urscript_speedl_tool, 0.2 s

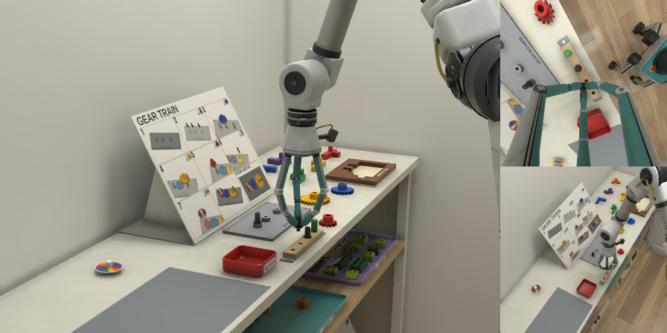R 103 547 1579, -1 100 0, 8 0 -100, 8, tips 0 -11 199, 8 5 200, -9 5 199. Base. Camera 611, 0 26 96, 100 0 0

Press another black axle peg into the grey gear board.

speedl(in_tool([-0.059, -0.183, -0.056, 0.00, 0.00, 0.00]), a=5)
rq_move(255)
set_thumb([0.000, 0.000, 0.000])
set_index([0.000, 0.000, 0.000])
set_middle([0.000, 0.000, 0.000])
set_base([0.000, 0.000, 0.00])
